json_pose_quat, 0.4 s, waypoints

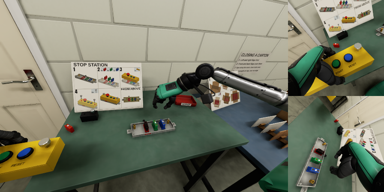R 448 -247 1022, 27 -7 -96, 34 94 3, 16, tips 15 25 124, 15 69 125, 6 43 74, -10 40 66, -22 39 59. L 382 233 1012, -6 -30 -95, -99 16 1, 68, tips 16 -4 124, 21 -88 125, 4 -88 125, -13 -87 122, -28 -87 108. Base. Camera 152 -33 1298, 78 -33 -53, -36 -93 5
{"right": {"position": [0.448, -0.247, 1.022], "rotation": [0.142, 0.171, 0.975, -0.010], "gripper": 0.016, "thumb": [0.015, 0.025, 0.124], "index": [0.015, 0.069, 0.125], "middle": [0.006, 0.043, 0.074], "ring": [-0.010, 0.040, 0.066], "little": [-0.022, 0.039, 0.059]}, "left": {"position": [0.382, 0.233, 1.012], "rotation": [0.121, 0.639, -0.753, 0.099], "gripper": 0.068, "thumb": [0.016, -0.004, 0.124], "index": [0.021, -0.088, 0.125], "middle": [0.004, -0.088, 0.125], "ring": [-0.013, -0.087, 0.122], "little": [-0.028, -0.087, 0.108]}, "base": [0.000, 0.000, 0.000]}

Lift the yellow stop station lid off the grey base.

{"right": {"position": [0.452, -0.194, 0.987], "rotation": [0.240, 0.088, 0.967, -0.015], "gripper": 0.010, "thumb": [0.015, 0.025, 0.125], "index": [0.015, 0.068, 0.125], "ring": [-0.011, 0.040, 0.066], "little": [-0.021, 0.039, 0.059]}, "left": {"position": [0.382, 0.233, 1.013], "gripper": 0.053, "thumb": [0.016, -0.033, 0.121], "index": [0.021, -0.071, 0.124], "middle": [0.004, -0.081, 0.124], "ring": [-0.012, -0.084, 0.122], "little": [-0.028, -0.086, 0.109]}}
